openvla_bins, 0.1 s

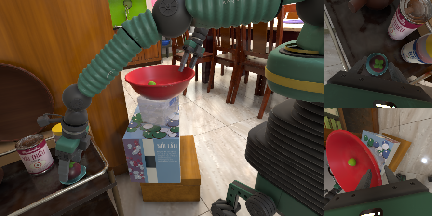R 117 -190 959, -37 91 17, 77 20 60, 44. L -298 193 604, -29 84 45, 5 -45 89, 74. Base. Camera 920, -7 -89 -45

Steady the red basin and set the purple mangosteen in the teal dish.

128 127 128 128 128 128 112 130 117 122 128 128 128 172 128 128 128
